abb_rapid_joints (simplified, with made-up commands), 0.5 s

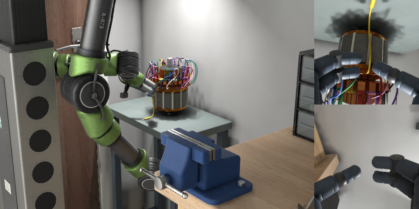R joints 4 -22 62 -141 -57 66, 391 -283 -1, 100 7 0, -7 100 1, 14, tips 0 -16 130, 12 15 131, -12 15 131. L joints -40 -19 111 -59 -98 -26, 429 157 104, 74 13 -66, -20 98 -2, 14, tips 0 16 129, 12 -15 130, -12 -15 131. Torso joints 665. Base. Camera -619 -1354 672, 55 77 -32, 81 -59 -1
T_ROB_R: MoveAbsJ [4.4,-22.3,62.1,-141.0,-56.8,66.4], v10, fine, tool0;
T_ROB_R: g_MoveTo 14.4;
T_ROB_R: Set_thumb [0.0,-16.3,129.9];
T_ROB_R: Set_index [11.5,15.4,130.7];
T_ROB_R: Set_middle [-11.5,15.1,130.6];
T_ROB_L: MoveAbsJ [-39.6,-19.1,110.8,-58.6,-98.3,-25.6], v10, fine, tool0;
T_ROB_L: g_MoveTo 14.4;
T_ROB_L: Set_thumb [0.0,16.4,129.3];
T_ROB_L: Set_index [11.5,-14.9,130.1];
T_ROB_L: Set_middle [-11.5,-15.5,130.7];
Set_torso [665.4];
Set_base [0.0,0.0,0.0];

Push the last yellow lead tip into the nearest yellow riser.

T_ROB_R: Set_thumb [0.0,-16.2,130.0];
T_ROB_R: Set_index [11.5,15.3,130.8];
T_ROB_R: Set_middle [-11.5,15.2,130.7];
T_ROB_L: MoveAbsJ [-20.9,-10.6,107.6,-35.5,-101.1,-60.7], v200, fine, tool0;
T_ROB_L: Set_thumb [0.0,16.3,129.3];
T_ROB_L: Set_index [11.5,-15.3,130.3];
T_ROB_L: Set_middle [-11.5,-15.4,130.8];
Set_base [-0.1,-0.1,0.0];
